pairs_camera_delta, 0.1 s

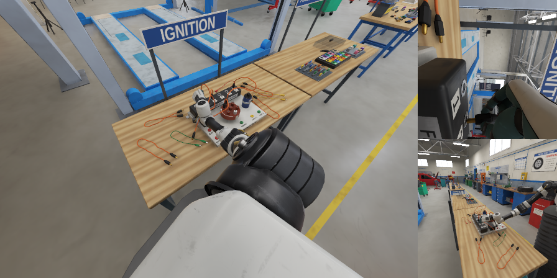R -39 -276 938, 41 -30 86, -76 -63 14, 2, tips 10 35 123, 18 59 126, 6 45 62, -10 44 55, -22 42 50. Base. Head -52 55. Camera 736, 0 -57 -82

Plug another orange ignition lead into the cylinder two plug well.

position x=+0 y=+2 z=+3 rotation rx=+0.0 ry=-0.1 rz=+0.1 grip=-2 thumb thumb_x=+9 thumb_y=+16 thumb_z=-6 index index_x=+1 index_y=-19 index_z=-7 middle middle_x=+0 middle_y=+0 middle_z=+0 ring ring_x=+0 ring_y=+0 ring_z=+0 little little_x=+0 little_y=+0 little_z=+0 | base forward=+0 left=+0 turn_left=+0.0
